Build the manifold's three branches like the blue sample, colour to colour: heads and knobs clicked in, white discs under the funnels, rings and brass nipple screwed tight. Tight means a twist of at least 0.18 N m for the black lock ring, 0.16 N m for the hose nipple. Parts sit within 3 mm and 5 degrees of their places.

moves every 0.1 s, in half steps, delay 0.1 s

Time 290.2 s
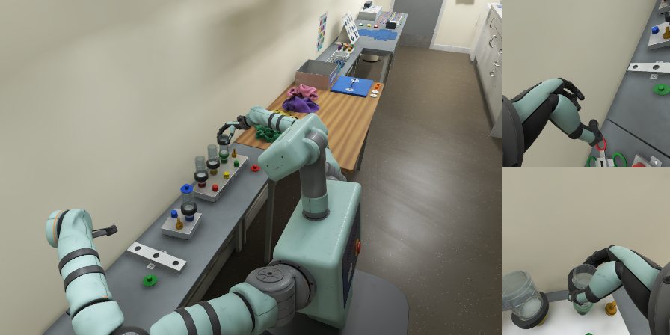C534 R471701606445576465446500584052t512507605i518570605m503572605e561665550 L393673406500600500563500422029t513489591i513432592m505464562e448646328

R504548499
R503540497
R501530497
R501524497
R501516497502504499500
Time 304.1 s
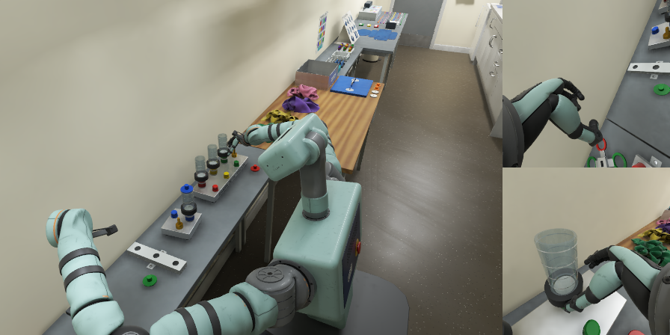C534 R477716612436577499499500600074t509494604i517580606m503581605e564659550 L393673406500600500563500422029t513489591i513432592m505464562e447646328

R465500491500494500500t506506501
R484498495500482500500t506508501
R499496496500474500500t505508501
R505494496500470500500t503507501
R507494495500470500500t502506501
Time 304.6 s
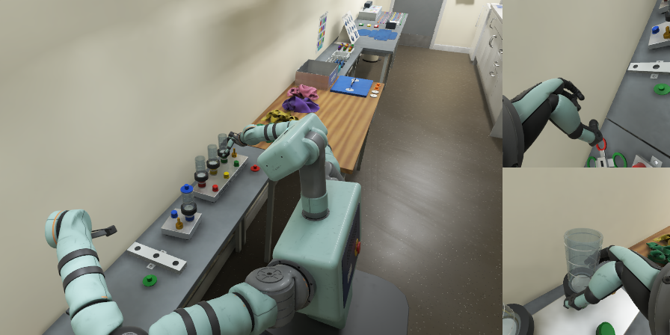C534 R471717609437577490484500599071t514497604i518580606m503581605e560659550 L393673406500600500563500422029t513489591i513432592m505464562e447646328

R504494494502470499500
R504494494500470500500t498503500i500497499m500495500
R504494494500470500500t497501500i500497500
R504496492501470502500t497500500i500496500m500495500
R504496492501472502500i500495500m500495500
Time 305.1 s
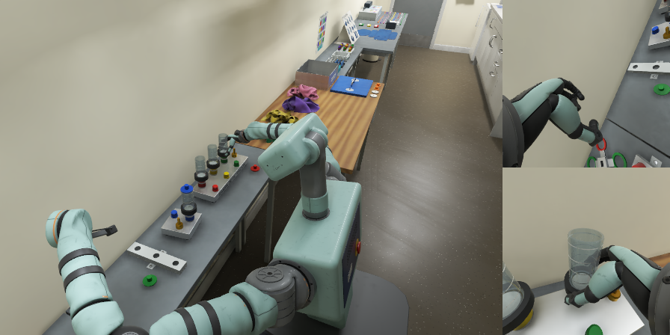C534 R472716608442577473458500591063t514501605i517578605m503577605e561665550 L393673406500600500563500422029t513489591i513432592m505464562e448646328

R504496492500478500500m500495500
Ri500496500m500495500
R501498496t500506500m500498500
Rt501523499i500487499m500493499
Rt502541492i500475496m500487497
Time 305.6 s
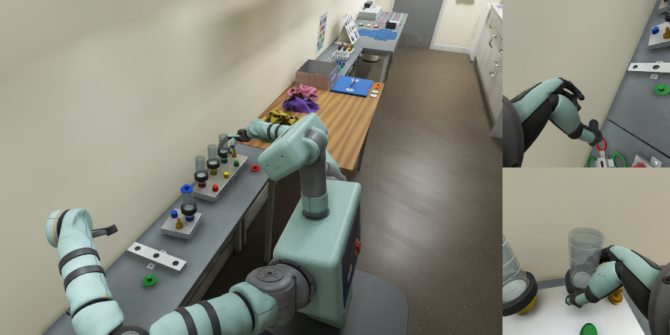C534 R472717607446577466447500585057t513503605i517573605m503573605e560670550 L393673406500600500563500422029t513489591i513432592m505464562e448646328

Rt504550483i499466492m500481496
hold
Rt505550479i499463489m501477495
hold
hold
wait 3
